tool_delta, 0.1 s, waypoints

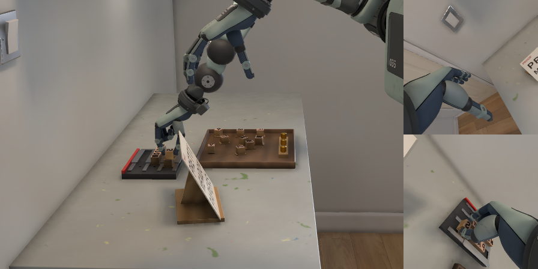R -95 478 1540, -1 100 1, -99 -1 14, 7, tips 13 25 104, 13 52 105, 5 38 53, -8 35 47. L 22 212 1097, 0 100 0, 100 0 9, 81, tips 13 10 103, 18 -89 104, 3 -89 105, -11 -90 102. Base. Camera 540, -1 28 96, 100 4 0

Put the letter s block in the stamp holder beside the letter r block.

R504507501499500498493t501513496i502488495m500500500r500500500 L500501500500500500500 B501500500
